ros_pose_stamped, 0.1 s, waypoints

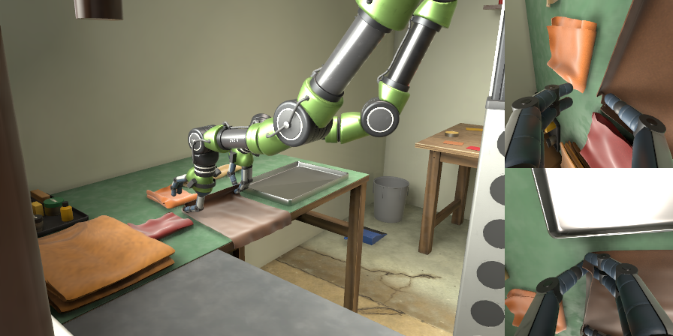R 634 -117 35, 14 -3 -99, -96 23 -14, 0, tips 0 -5 146, 12 3 147, -12 5 148. L 721 66 40, 70 -13 -70, -69 12 -72, 46, tips 0 32 145, 12 -31 147, -12 -31 146. Base. Camera -74 1053 534, 46 -83 -30, -87 -48 -1
right_pose: {position: {x: 0.6343, y: -0.1171, z: 0.0345}, orientation: {x: -0.619, y: 0.782, z: -0.057, w: 0.044}}
right_gripper: {position: 0.0000}
right_thumb: {thumb_x: 0.0000, thumb_y: -0.0054, thumb_z: 0.1458}
right_index: {index_x: 0.0115, index_y: 0.0030, index_z: 0.1466}
right_middle: {middle_x: -0.0115, middle_y: 0.0049, middle_z: 0.1478}
left_pose: {position: {x: 0.7209, y: 0.0661, z: 0.0398}, orientation: {x: -0.591, y: 0.707, z: -0.298, w: 0.249}}
left_gripper: {position: 0.0458}
left_thumb: {thumb_x: 0.0000, thumb_y: 0.0320, thumb_z: 0.1455}
left_index: {index_x: 0.0115, index_y: -0.0310, index_z: 0.1466}
left_middle: {middle_x: -0.0115, middle_y: -0.0308, middle_z: 0.1463}
base: {forward: 0.0000, left: 0.0000, turn_left: 0.000}

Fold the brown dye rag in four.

right_pose: {position: {x: 0.6335, y: -0.1171, z: 0.0349}, orientation: {x: -0.619, y: 0.782, z: -0.058, w: 0.046}}
right_thumb: {thumb_x: 0.0000, thumb_y: 0.0137, thumb_z: 0.1350}
right_index: {index_x: 0.0115, index_y: -0.0115, index_z: 0.1393}
right_middle: {middle_x: -0.0115, middle_y: -0.0117, middle_z: 0.1393}
left_pose: {position: {x: 0.7401, y: 0.0751, z: 0.0401}, orientation: {x: -0.590, y: 0.706, z: -0.300, w: 0.252}}
left_gripper: {position: 0.0455}
left_thumb: {thumb_x: 0.0000, thumb_y: 0.0327, thumb_z: 0.1457}
left_index: {index_x: 0.0115, index_y: -0.0309, index_z: 0.1466}
left_middle: {middle_x: -0.0115, middle_y: -0.0313, middle_z: 0.1462}
base: {forward: -0.0002, left: 0.0001, turn_left: 0.000}
